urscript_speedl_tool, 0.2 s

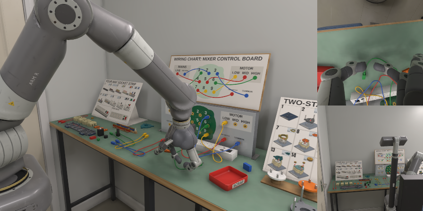R 88 390 721, 7 97 23, -63 -14 77, 16, tips 0 -21 158, 30 119 162, 0 19 160, -30 125 157. Base. Camera 416, 0 22 98, 100 1 0

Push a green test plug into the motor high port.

speedl(in_tool([-0.005, 0.002, -0.013, -0.17, 0.08, -0.69]), a=5)
rq_move(228)
set_thumb([0.000, 0.000, 0.000])
set_index([0.000, -0.005, 0.004])
set_middle([0.000, 0.000, 0.000])
set_ring([0.000, 0.000, 0.000])
set_base([0.000, 0.000, 0.00])
